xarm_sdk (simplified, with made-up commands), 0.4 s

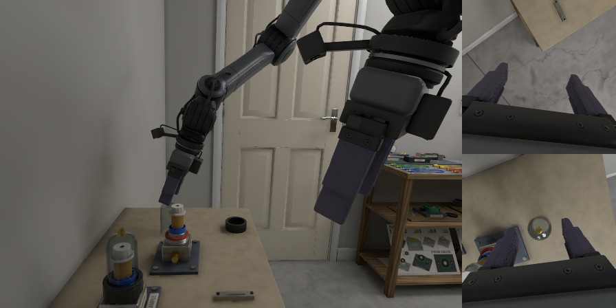R 445 -292 107, 35 -5 -94, -13 -99 0, 70. L 201 116 253, 19 -17 -97, -67 -74 0, 94. Base. Camera 353 384 344, -9 -98 -19, -100 8 4
right.set_servo_cartesian([444.9, -292.3, 106.9, 179.9, -20.4, -7.5])
right.set_gripper_position(629)
left.set_servo_cartesian([201.4, 115.7, 252.6, -179.9, -14.6, -42.4])
left.set_gripper_position(850)
base.move(0.0, 0.0, 0.0)

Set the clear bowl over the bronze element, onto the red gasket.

right.set_servo_cartesian([446.2, -291.9, 104.3, 179.9, -20.7, -6.6])
left.set_servo_cartesian([201.7, 116.4, 252.4, -179.7, -14.6, -42.5])
base.move(-0.1, -0.1, 0.0)
